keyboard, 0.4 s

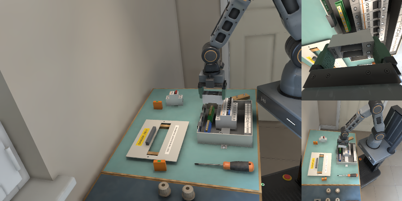R 177 564 987, 0 100 0, 92 0 -39, 83. Base. Camera 703, -8 49 87, 99 16 0

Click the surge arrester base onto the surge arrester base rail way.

> d22 r5 s91 q4 x10
